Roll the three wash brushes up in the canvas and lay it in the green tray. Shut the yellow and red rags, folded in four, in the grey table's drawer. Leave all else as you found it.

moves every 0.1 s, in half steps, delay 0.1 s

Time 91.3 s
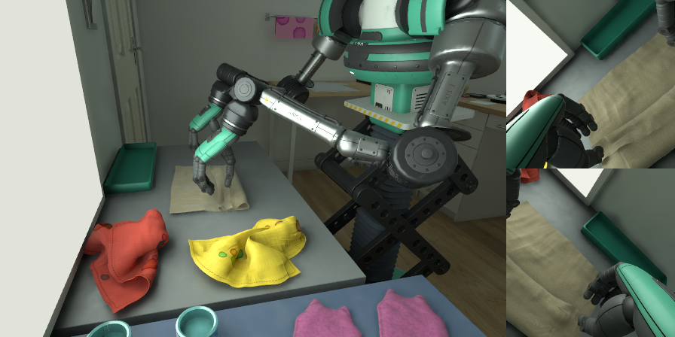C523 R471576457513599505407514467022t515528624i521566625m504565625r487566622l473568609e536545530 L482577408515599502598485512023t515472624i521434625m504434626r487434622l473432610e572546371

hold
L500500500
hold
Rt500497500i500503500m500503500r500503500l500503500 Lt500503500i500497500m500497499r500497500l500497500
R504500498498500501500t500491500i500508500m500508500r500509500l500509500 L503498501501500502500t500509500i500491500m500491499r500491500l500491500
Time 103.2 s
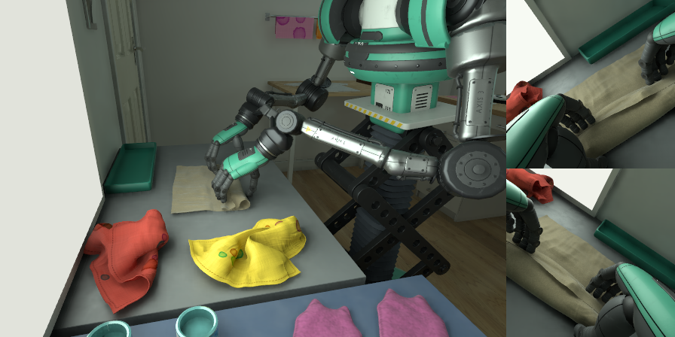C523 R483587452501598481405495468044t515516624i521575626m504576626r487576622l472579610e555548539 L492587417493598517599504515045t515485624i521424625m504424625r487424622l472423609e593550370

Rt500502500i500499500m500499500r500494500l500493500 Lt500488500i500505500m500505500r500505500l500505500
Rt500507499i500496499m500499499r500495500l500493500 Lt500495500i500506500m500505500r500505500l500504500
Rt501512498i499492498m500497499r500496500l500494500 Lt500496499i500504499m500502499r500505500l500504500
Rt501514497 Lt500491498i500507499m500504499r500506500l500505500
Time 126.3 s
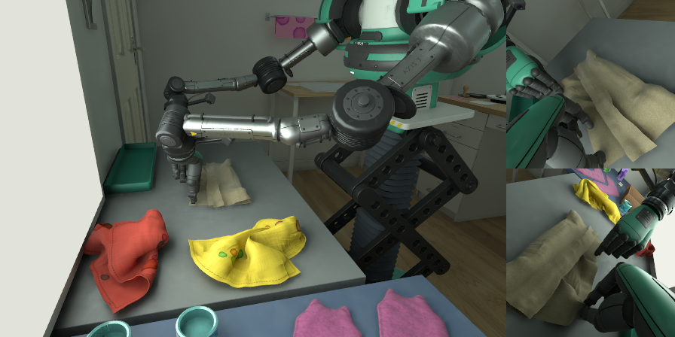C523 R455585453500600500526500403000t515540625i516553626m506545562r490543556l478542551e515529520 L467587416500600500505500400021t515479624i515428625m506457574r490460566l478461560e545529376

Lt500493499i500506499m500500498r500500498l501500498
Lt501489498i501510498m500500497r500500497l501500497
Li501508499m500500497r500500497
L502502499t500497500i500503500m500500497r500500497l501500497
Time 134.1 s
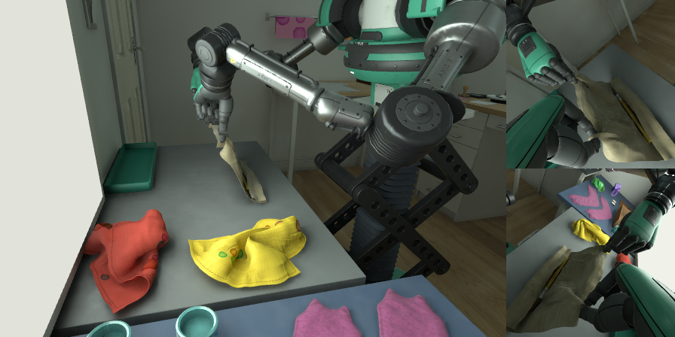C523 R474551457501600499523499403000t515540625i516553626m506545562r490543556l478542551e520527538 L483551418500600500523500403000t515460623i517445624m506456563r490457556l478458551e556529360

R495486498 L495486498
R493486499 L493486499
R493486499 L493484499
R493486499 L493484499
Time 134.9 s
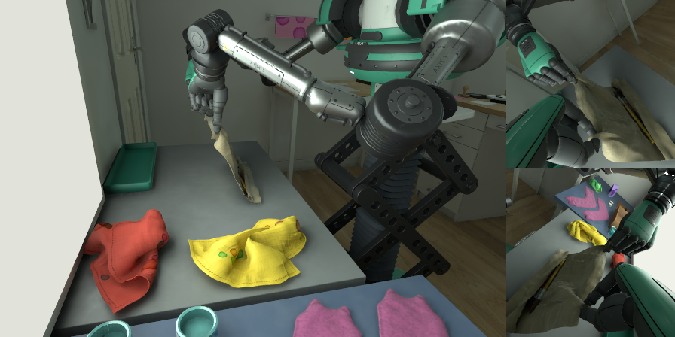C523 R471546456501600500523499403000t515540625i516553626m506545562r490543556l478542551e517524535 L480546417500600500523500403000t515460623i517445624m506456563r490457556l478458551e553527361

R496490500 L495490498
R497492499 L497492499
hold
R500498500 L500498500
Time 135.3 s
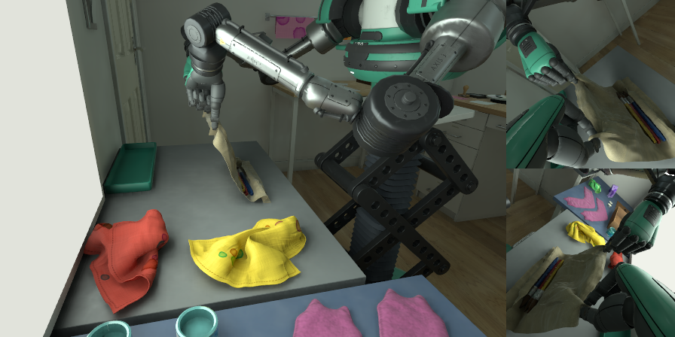C523 R470544456501600499523499403000t515540625i516553626m506545562r490543556l478542551e516524535 L479544417500600500523500403000t515460623i517445624m506456563r490457556l478458551e552526361

hold
hold
hold
hold
R498502501501500502500 L497502499
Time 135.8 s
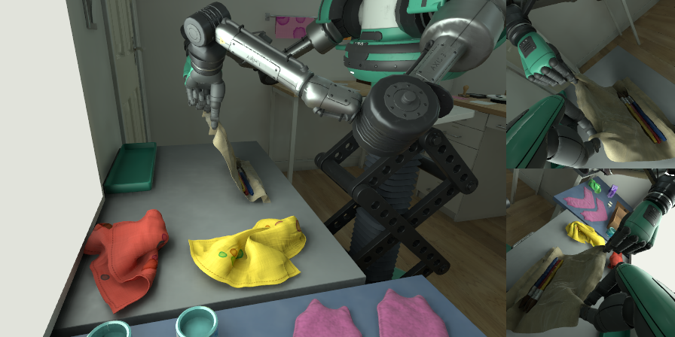C523 R470544456501600500523499403000t515540625i516553626m506545562r490543556l478542551e516524535 L479544417500600500523500403000t515460623i517445624m506456563r490457556l478458551e552526361

R493506499 L493506499498500501500
R487512500499500503500 L488512499499500503500
R481516498499500503500 L481516498499500503500
R479518497499500503500 L479520497499500503500
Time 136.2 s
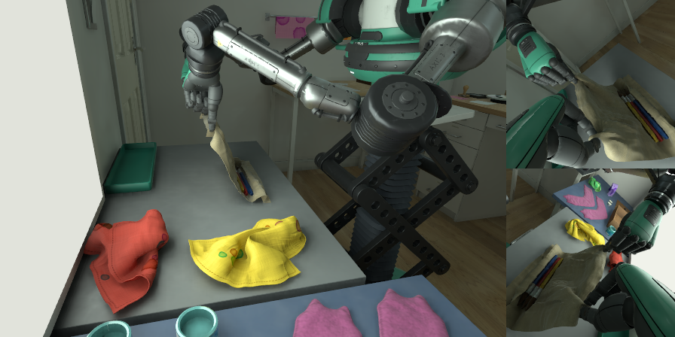C523 R468546456499600499523500403000t515540625i516553626m506545562r490543556l478542551e516524534 L477546417499600499523500403000t515460623i517445624m506456563r490457556l478458551e551526362

R477520498500500504500 L477520498500500504500
R477520498498500505500 L477522498498500505500
R477520498 L477520498498500505500
R477520498500500504500 L477520498
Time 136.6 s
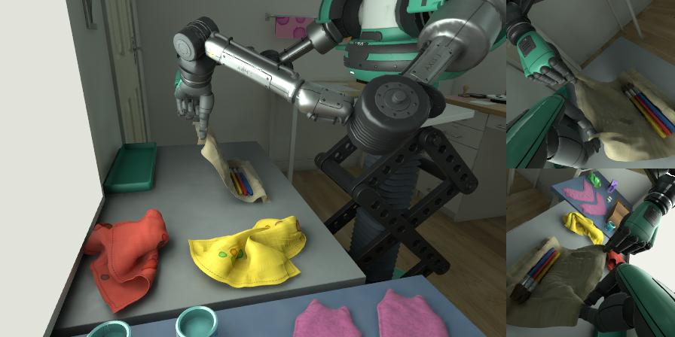C523 R462551455496600499523499403000t515540625i516553626m506545562r490543556l478542551e515525532 L471551416496600498523499403000t515460623i517445624m506456563r490457556l478458551e550526364

R477520498500500504500 L479520497500500504500
R479522497498500505500 L479520497
R479522497 L479522497498500505500
R481524498500500504500 L479522499498500505500
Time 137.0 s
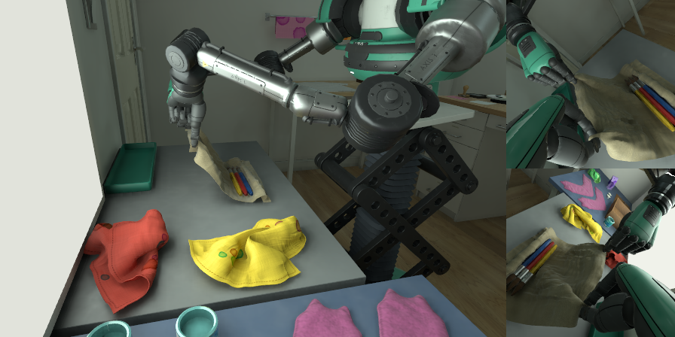C523 R458556455494600498523500403000t515540625i516553626m506545562r490543556l478542551e514525530 L467555416493600498523500403000t515460623i517445624m506456563r490457556l478458551e548526366

R479522499500500504500 L479522499498500505500
R481524498498500505500 L481524498
R481522498498502505500 L480524496500500504500
R481524498498500505500 L480524496498500505500
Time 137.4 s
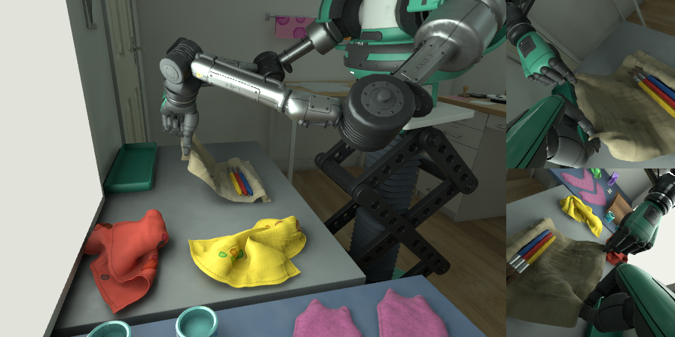C523 R453561454490600497523500403000t515540625i516553626m506545562r490543556l478542551e514526528 L462561415491600497523500403000t515460623i517445624m506456563r490457556l478458551e547526368

R481524498500500504500 L481524498498500505500
R481524498500500504500 L483524497498500505500
R483524497498500505500 L483524497500500504500
R483526497 L486526498500500504500
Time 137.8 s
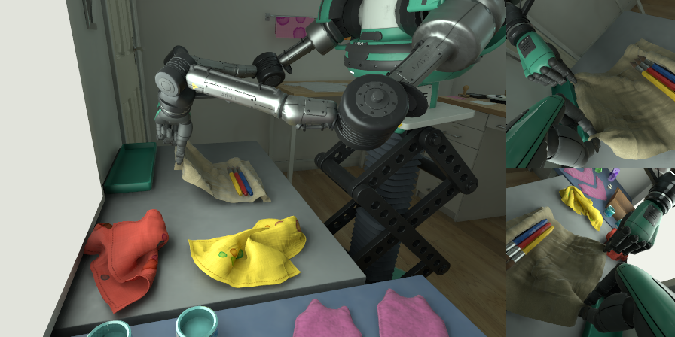C523 R449566454487599497523500403000t515540625i516553626m506545562r490543556l478542551e514526526 L458566415487599497523499403000t515460623i517445624m506456563r490457556l478458551e546527370

R486528498499500503500 L486526498
R486528498499500503500 L488528497499500503500
R488528497 L488528497499500503500
R488528497499500503500 L488528499499500503500
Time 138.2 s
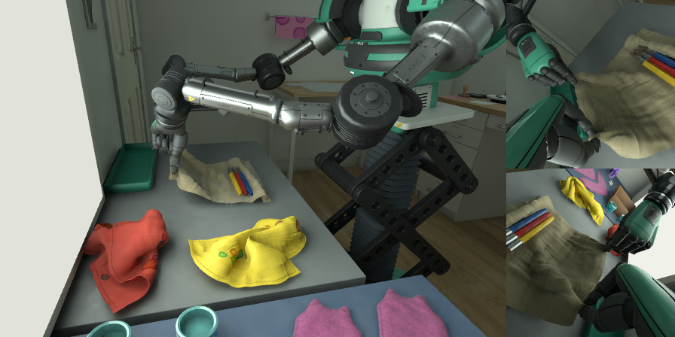C523 R446572453486599496523499403000t515540625i516553626m506545562r490543556l478542551e514527523 L455572414485599496523500403000t515460623i517445624m506456563r490457556l478458551e545527373

R488528499500500504500 L488528497499500503500
R488528499 L488528497
R490528498 L488530499499500503500
R488528497 L488530499
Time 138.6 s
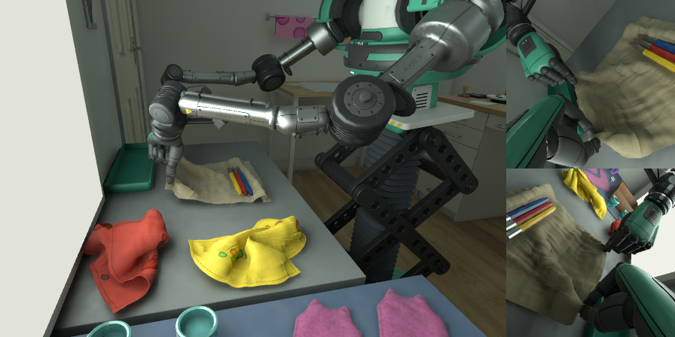C523 R444578453484599496523500403000t515540625i516553626m506545562r490543556l478542551e513527520 L453578414484599496523500403000t515460623i517445624m506456563r490457556l478458551e544527376

R488528497500500500500 L489528496500500500500
R488526497501500497500 L488526497501500497500
R488524499 L488526497500500496500
R490518498501500497500 L491518500501500497500
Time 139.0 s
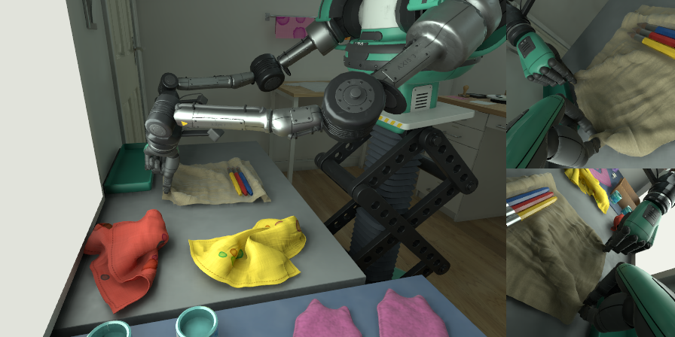C523 R441584452486599497523500403000t515540625i516553626m506545562r490543556l478542551e512526515 L450584413486599496522499403000t515460623i517445624m506456563r490457556l478458551e540526380

R495512498 L496510500
L499504498
R501502502
hold
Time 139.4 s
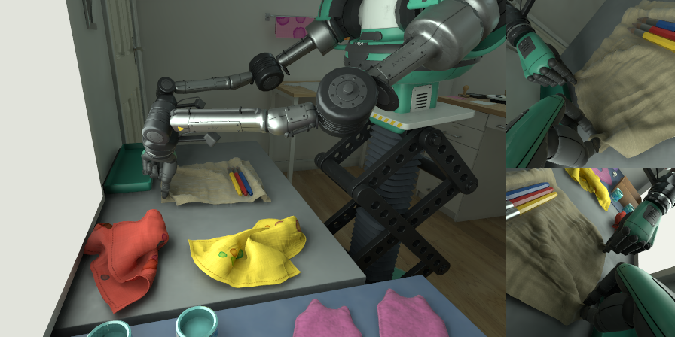C523 R440586452486599497523500403000t515540625i516553626m506545562r490543556l478542551e511526513 L449586413486599497522500403000t515460623i517445624m506456563r490457556l478458551e540525381

hold
L500500500
L500500500499500498500
R500500500501500497500
L500500500501500497500
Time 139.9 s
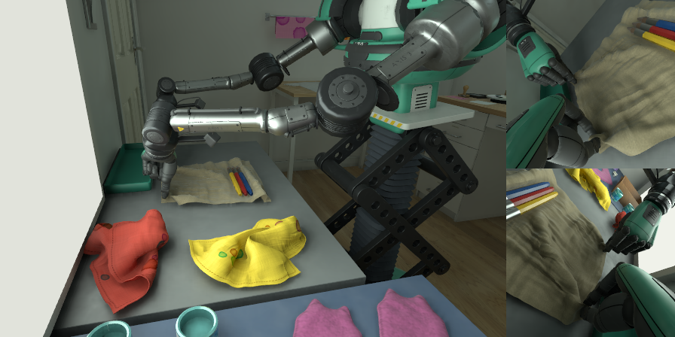C523 R440586452487599497523500403000t515540625i516553626m506545562r490543556l478542551e511526513 L449586413487599496522499403000t515460623i517445624m506456563r490457556l478458551e539525382

R499502498500500496500 L500504500502498495500
R499502498501502493500 L500506500503498492500
R500504500502502490500 L500506500502500490500
R500504500503500492500 L500504500503500492500
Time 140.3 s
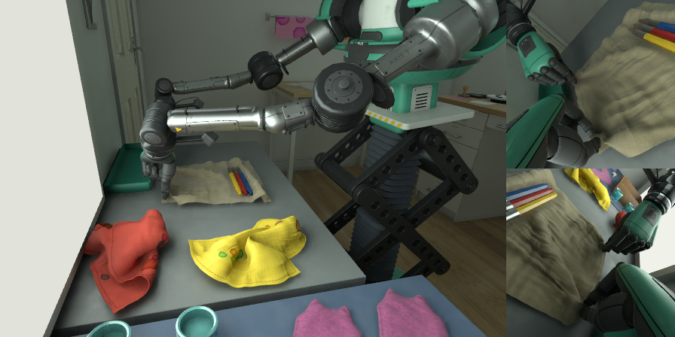C523 R440587452491600498522500402000t515540625i516553626m506545562r490543556l478542551e510524510 L450587413491600498523500403000t515460623i517445624m506456563r490457556l478458551e537522384

R500504500502500495500 L499502503502500495500
R500502500500500496500 L500502500500500496500
R501500502501500497500
R500498500
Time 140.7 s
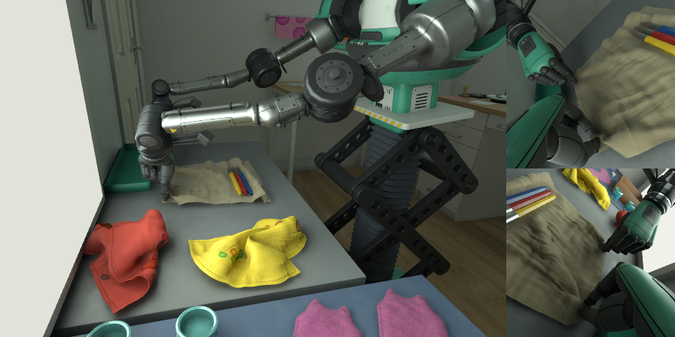C523 R441588452495600498522499402000t515540625i516553626m506545562r490543556l478542551e508522507 L450587413495600499523500403000t515460623i517445624m506456563r490457556l478458551e534519387

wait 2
Rt501517494
Rt501512496i502488496m500499503r500499502l500499501 Lt501491497
Rt500504498i500497498m500498507r500499503l501499502 Li502510497
Rt500498499i500503499m500500508r500498508l501498507 Lt501492497
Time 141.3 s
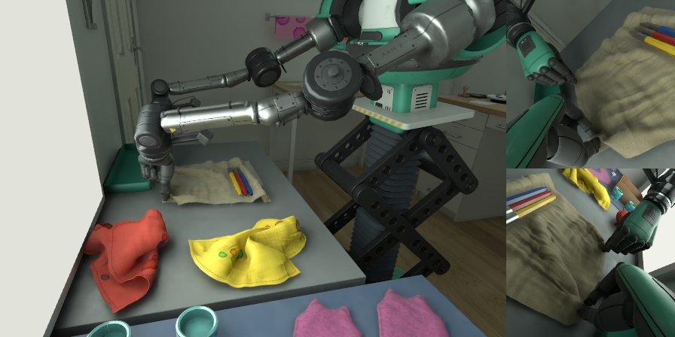C523 R441587452495600499522500403000t515539625i516553626m506544564r490542557l478541551e508522507 L450587413495600498523500403000t515460623i517445624m506456563r490457556l478458551e534519387

Rt500498499i500505499m500501507r500499505l501498505 Li501509497
Rt500498500i500505499m500500506l500499503 Lt500492498
Rr500500502l500500502 Lt500494498i500506498
Rt500499500m500500502r500500502l500500502 Lt500495498i500505498
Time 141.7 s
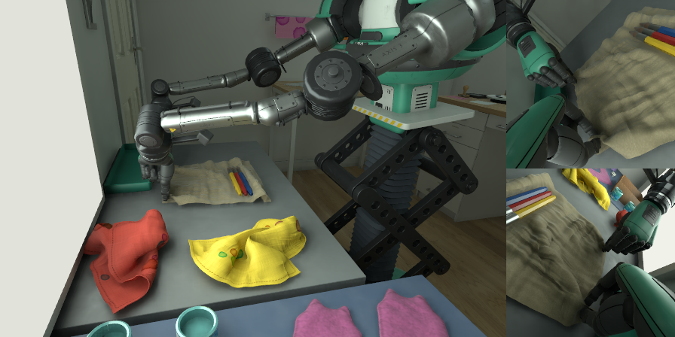C523 R441587452495600499522500403000t515537624i516557625m506544573r490541563l478539557e508522507 L450587413495600498523500403000t515460624i516446625m506456563r490457556l478458551e534519387

Rt500503499i500498500m499500500r500500503 Lt500496499i500504499r500500501
Rt501508497i501494498m500500498r499500500l501500500 Lt500497499i500502499m500500502r500500502l500501501
Rt500497500i499502500m500499500r500500501l501500501 Lt500498500
R499500503i499504501 L501502497t500499500i500501500r500501502l500500501
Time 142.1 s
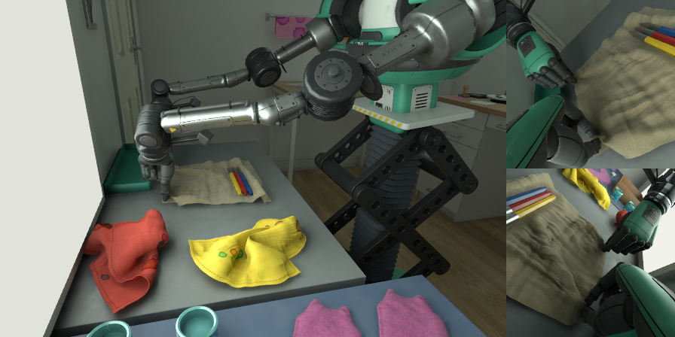C523 R441587452495600499522500403000t515538623i516556624m506543574r490540565l479539559e508522507 L450587413495600498523500403000t515461624i516445625m507456565r490457558l478459552e534519387

R498500505t499492501i498507501m500500501 L502502495t500503500i500497500m500503504r500502504l501503503
R498498505i499505501 L503502492t500507501i499494501m500500506r500502507l500501504
R498498505 L503502492t500505501i499495501m500500505l500501504
R498500505t500497500i499503500 L503502492t500509501i499491501m500500503r500500504l500500503
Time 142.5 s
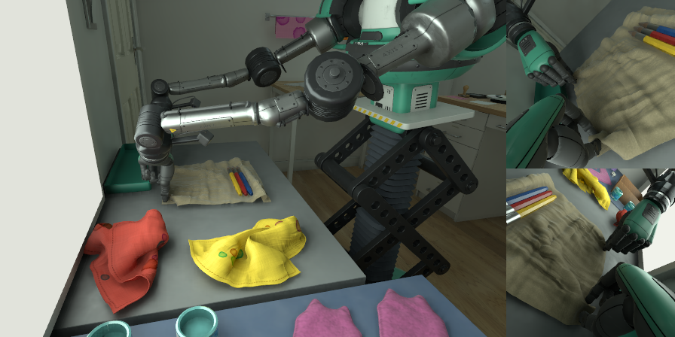C523 R440587453495600499522500403006t515532624i515561626m506544574r490541566l479539559e508522508 L450587412495600498523500403001t515465624i516442625m507456570r490460564l478460556e535520386

R499500507i500502500 L502502495t500506500i499494500m500500502r500500502
R499500507t501495501i500505500 L502502495t500510500i499490500m500500502l501500502
R497500508t500498500i500503500 L502502495t500505500i499494500m500500502
R497500508t500495500i499506500 L503502492t500509500i499490500m500500502l501500502
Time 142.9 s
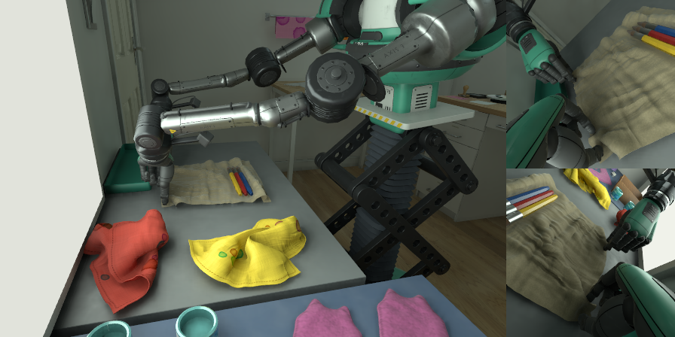C523 R440588455495600499522500403011t515528625i515565626m506544574r490541566l479539559e508522508 L450587411495600498523500403013t515473624i515434625m507457572r490460566l479461558e535520385

R498498505t500499500i500502500 L503502492
R498500505t500494500i500506500 L504502494t501509500i500490500
R499500507t500498500i500502500 L502502495t501508499i500492500
R499498507t500494500i500506500 L502502495t500508499i500492500
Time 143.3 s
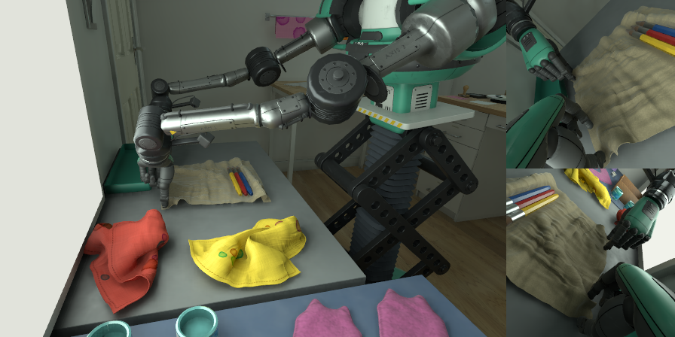C523 R440588456495600499522500403018t515524624i515570626m506544574r490541566l479539559e508522509 L450587409495600498523500403025t515481624i515425625m507457574r490460566l479461560e535520384

R499500507t500498500i499501500 L502502495t500509499i500491500
R498500505t500494500i499506500 L504502494t500502501
R498500505i500504500 L504500494t500494501i501503500
Lt500486500i501512500m500500498r500500498l500500498
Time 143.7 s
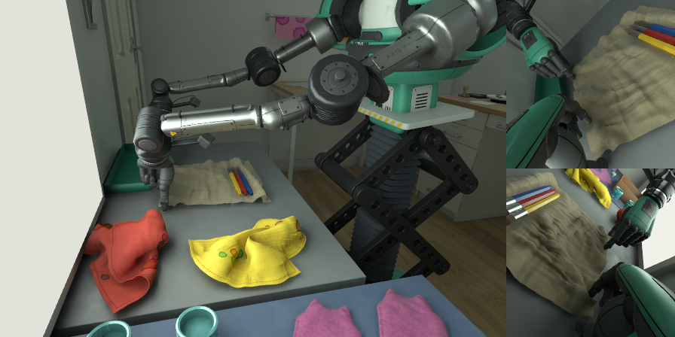C523 R439588458495600499522500403025t515519624i515575626m506544574r490541566l479539559e508522509 L451587408495600499523500403034t515486624i515418625m507457574r490460566l479461560e536521383

Lt501483498i502518499m500500497r500500497l500500497
L500502500t501486497i501515498m500500497
Lt500494499i500507499m500500497r500500497l501499497
Lt499505501i499495501m500500497r500500497
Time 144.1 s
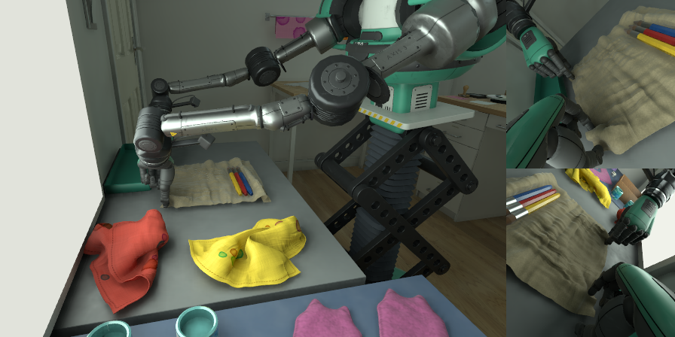C523 R439588458495600499522500402027t515518624i515576626m506544574r490541566l479539559e508521509 L451588408495600499523500403008t516470622i516436623m507457570r490460562l479460556e536521383

Lt499507502m500500497l500499498
Lt499505502i499495502m499500500r500499500l500500501
Lm500500502r500499502
Lm500500504r500500503l500501503
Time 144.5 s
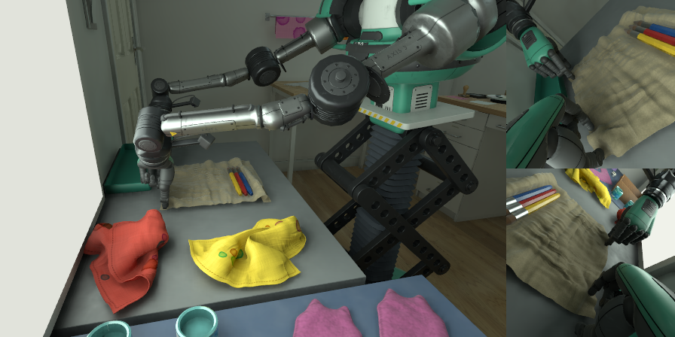C523 R439588458495600499522500403027t515518624i515576626m506544574r490541566l479539559e508521509 L451587408495600499523500403016t515476624i515431625m506457569r490459562l479460556e536521383

R500496500 L500500500t500498500i500499500
R503490501501500497500 L502492499501500497500i499500500
R508480503502500495500t501502500i500499500 L507482501502500495500i500501500m500500501r500500501l500500501
R516470506501500493500t500506499i500495499m500500499 L516470501503500492500t500501500i500499500m500500501
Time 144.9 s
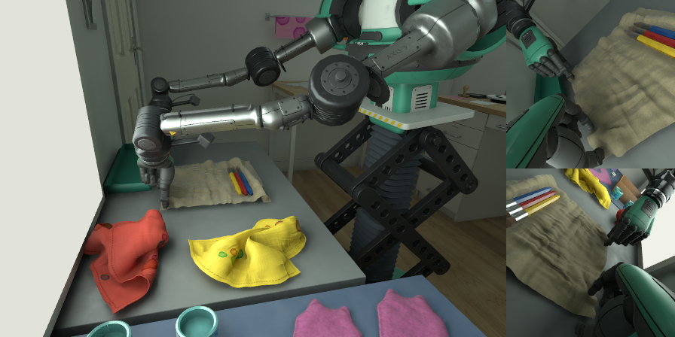C523 R440586458497600499522500403027t515518624i515576626m506544574r490541566l479539559e508521510 L451586408497600499523500403015t515474624i515431625m507457572r490460564l479461558e536521383

R526468507501500493500t500502500i500498500m500500499 L528466502501500493500t500504500i500498500m500500502r500500502l500500502
R538472510t500502500i500498500m500499500e517518554 L538470506t500505500i500497500
R548478512t500506499i500494499m500500499r500500499l500500499 L548478508e545534451
R554482514t500499500i500499500m500500501r500500501l500499500 L554482509
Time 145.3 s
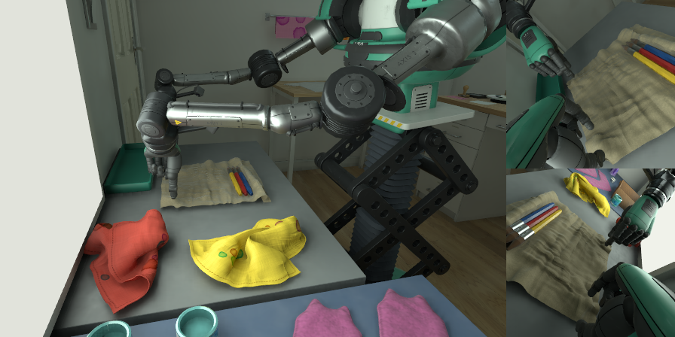C523 R447580460500600500522500402021t515522624i515572625m506543574r490541566l479539559e512525521 L459580409500600499523499403021t515478624i515429625m507457574r490460566l478461560e543526375

R554482511t500505499i500494499m500501500r500500499l500500499 L555482509i500499500
R554482511t500497501i500502501m500500501r500500501l500500501 L555482509
R553482512 L554482509
R553482512 L554482509
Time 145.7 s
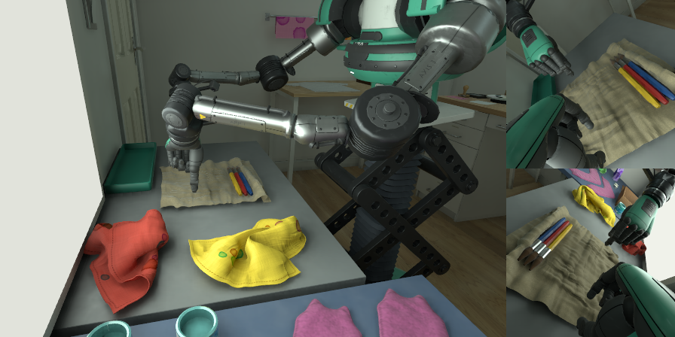C523 R458576462500600500522500402020t515523624i516571626m506543574r490540566l479539560e519529532 L470576411500600499523499403022t515479624i515428625m507457574r490460566l478461560e553532367

R553482512 L554482509
R551484513 L551482508
R546486511 L544486508
R532490507 L531490505
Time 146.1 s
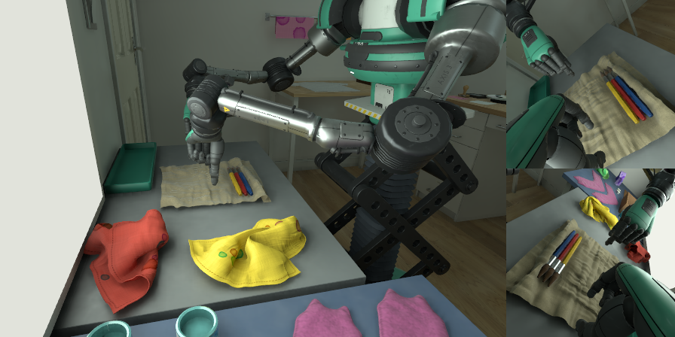C523 R469572465500600499522500402021t515521625i516572626m506543574r490541566l479539560e524530540 L481573413500600499523499403022t515479624i515428625m507457574r490460566l478461560e561534361

R518494505 L519494502
R507498501 L507496501
hold
R500498500
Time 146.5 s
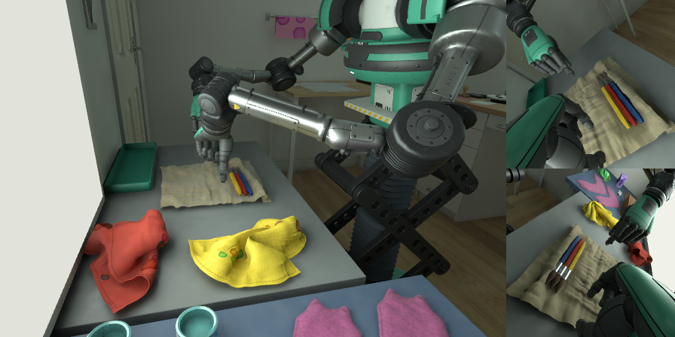C523 R471572465500600499522499402021t515521625i516572626m506543574r490541566l479539560e526531542 L483572413500600499523499403022t515479624i515428625m507457574r490460566l478461560e563534360

L500500500
R503500501 L503500501
R511502499 L511502504
R522502500 L521502507
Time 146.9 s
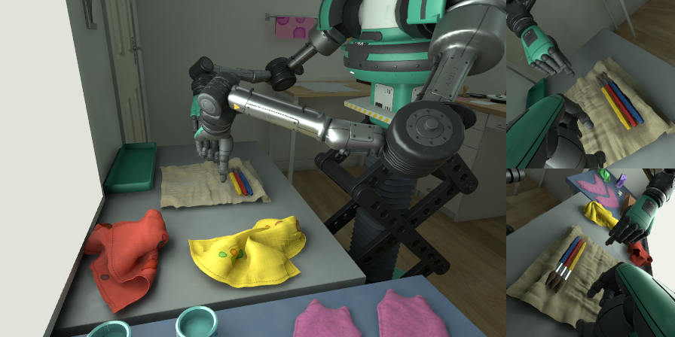C523 R472572465500600499522499402021t515521625i516572626m506543574r490541566l479539560e526531542 L484572413500600500523500403022t515479624i515428625m507457574r490460566l478461560e563535360

R537504502 L535504512
R548506503 L545506514
R553508503 L551506517502500499500
R555508504502500499500 L553508517
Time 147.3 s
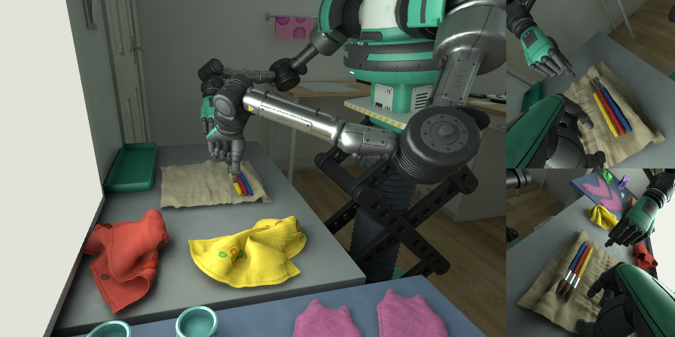C523 R481573466500600499522499402021t515521625i516572626m506543574r490541566l479539560e531531547 L493573416500600500523500403022t515479624i515428625m507457574r490460566l478461560e570536358

R557508503 L553508517
R555508502 L551508517
R553510503 L551510517
R548516503 L545518516
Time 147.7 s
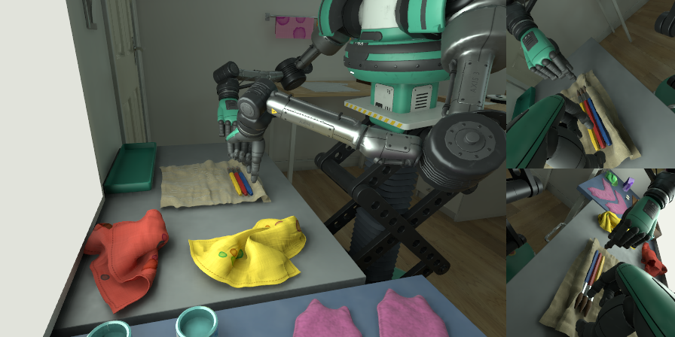C523 R493575466500600500522500402021t515521625i516572626m506543574r490541566l479539560e537531553 L503575420500600500523500403022t515479624i515428625m507457574r490460566l478461560e578538355

R539526503 L537526513
R530532501 L529530508
R519526502 L518526505
R510516502 L510518502
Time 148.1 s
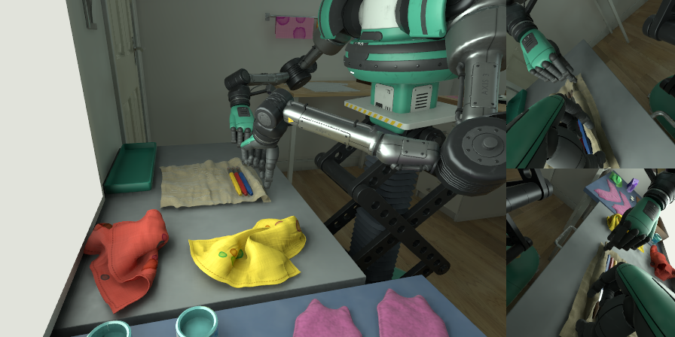C523 R499581467500600500522500402021t515521625i516572626m506543574r490541566l479539560e542531555 L510581422500600500523500403022t515479624i515428625m507457574r490460566l478461560e583539354

R504508500 L503508501
hold
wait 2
R500500500500498500500 L500500500
R500502500 L500502500
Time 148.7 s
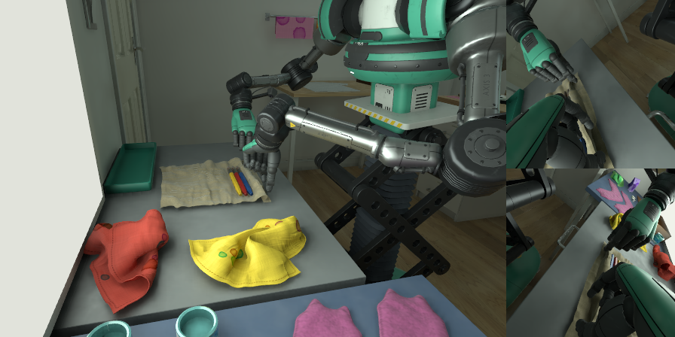C523 R500582467500600500522500402021t515521625i516572626m506543574r490541566l479539560e542532555 L510582422500600500523500403022t515479624i515428625m507457574r490460566l478461560e583539355

R498504501500496500500 L498506501500498500500
R498508501500494500500 L496508500
R497510499500494500500 L496510500500498500500
R497510499500494500500 L496508500
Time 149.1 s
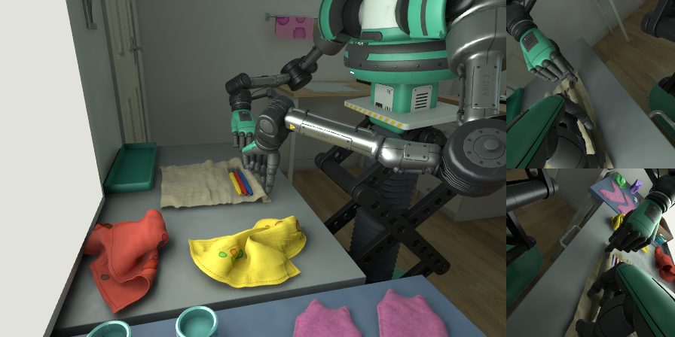C523 R500583467501600500525500403021t515521625i516572626m506543574r490541566l479539560e541532555 L510583422501600500524500403022t515479624i515428625m507457574r490460566l478461560e583539355

R499508498 L498510501
R500510500 L498510501
R498510501 L498510501
R497510499 L497508499
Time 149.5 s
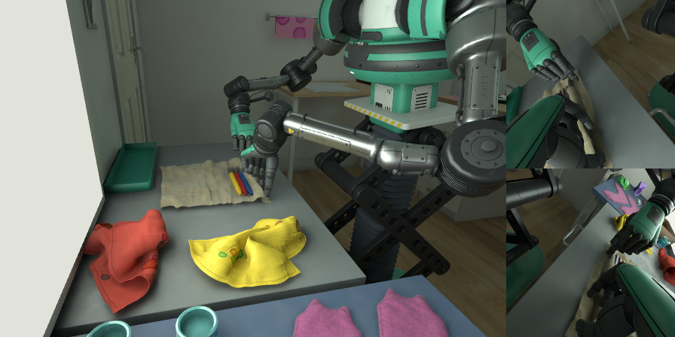C523 R499585467501600500527500404021t515521625i516572626m506543574r490541566l479539560e541533554 L509586422501600500524500403022t515479624i515428625m507457574r490460566l478461560e583540356

R495508498 L495506498
R493506499 L495506498
L495504498
R497500499 L496502500
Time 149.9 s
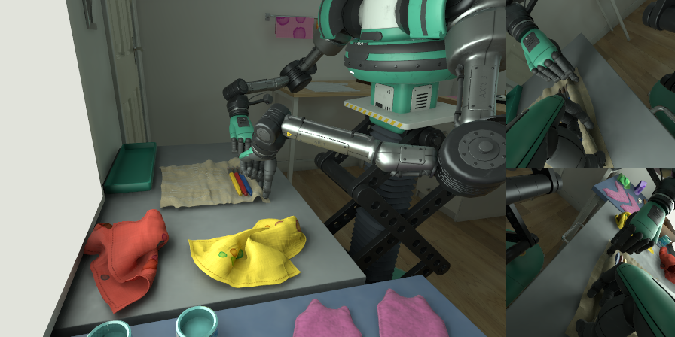C523 R498587466501600500527500404021t515521625i516572626m506543574r490541566l479539560e541533553 L508587422501600500524500403022t515479624i515428625m507457574r490460566l478461560e583540356

hold
hold
R500500500
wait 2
R500500500
R500502500 L502502499
hold
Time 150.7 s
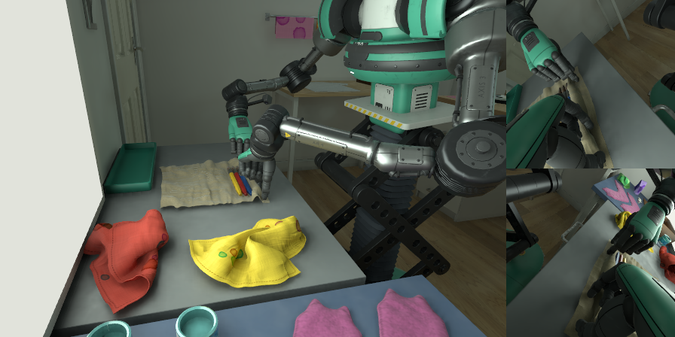C523 R498587466500600500527500404021t515521625i516572626m506543574r490541566l479539560e541534553 L507587422500600500524500403022t515479624i515428625m507457574r490460566l478461560e582540356

R500502500 L500502500
R500502500 L500502500
hold
hold
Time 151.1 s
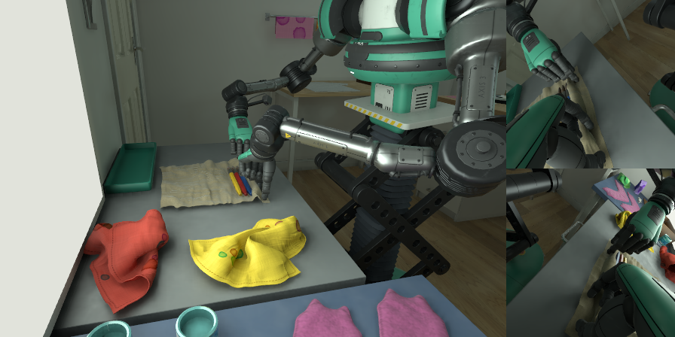C523 R498588466500600500527500404021t515521625i516572626m506543574r490541566l479539560e541534552 L508587422500600500524500403022t515479624i515428625m507457574r490460566l478461560e582540356

hold
R503502501 L502502499
R505502502i499501500 L504502500
R510502502i499501499 L510502502
R513502505500502500500 L515502504
R515502504 L517502503t501500500
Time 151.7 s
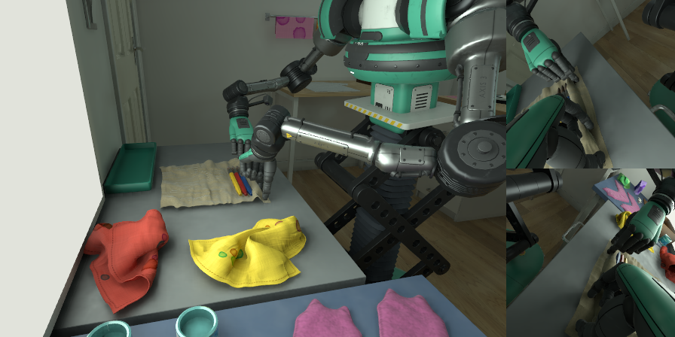C523 R499588466500600500527500404021t515521624i515572625m506543574r490541566l479539560e542533554 L509587422500600500524500403021t514479624i515428625m507457574r490460566l478461560e584540356

R515502504 L517502503
R517502503i500500501 L515502504500500500500
R518502505 L516502506
R518502505500502500500 L518502505t502500501
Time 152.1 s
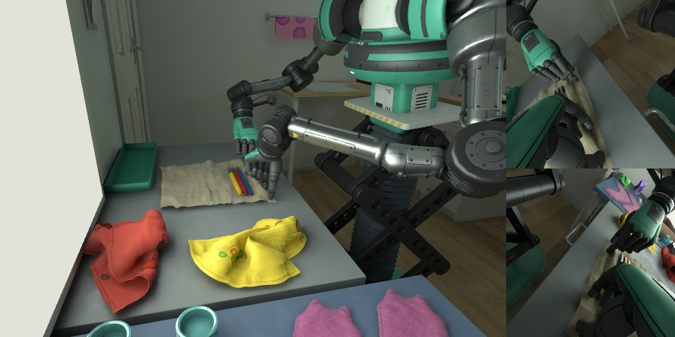C523 R502588467500600500526500404022t514521624i515573625m506543574r490541566l479539560e544533556 L512587422500600500524500403021t514478624i515428625m507457574r490460566l478461560e586540355

R518502505t501500500 L518500505
R518502505i501499500 L517502503t502501501
R515502504 L517502503500502500500
R517502503500502500500 L517502503t501501500
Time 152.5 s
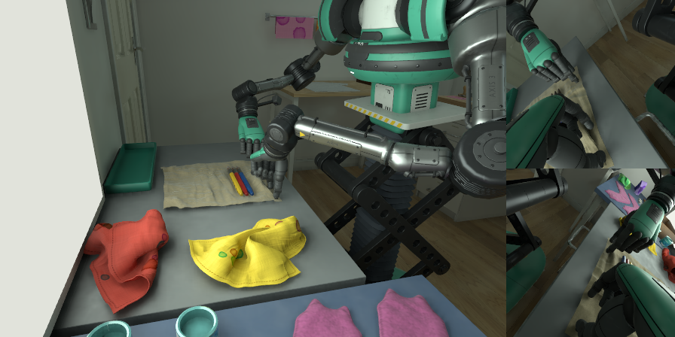C523 R506588468500600500525500403022t515521624i515572626m506543574r490541566l479539560e546531558 L516587423500600500524500403021t515478625i515428625m507457574r490460566l478461560e588540354

R518502505 L517502503
R516502506 L518502505
R515502504 L515502504
R511502504 L512500503
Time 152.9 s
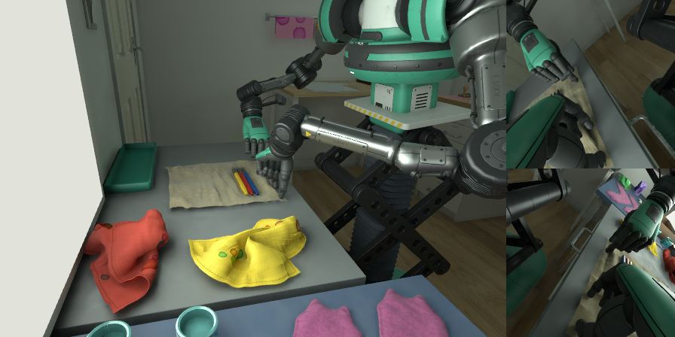C523 R509588469500600499524499403021t515521624i515572626m506543574r490541566l479539560e547530560 L519587424500600499523499403022t515479625i515428625m507457574r490460566l478461560e590539353

R508502503 L508502503
hold
Rt499500500
Lt501500499
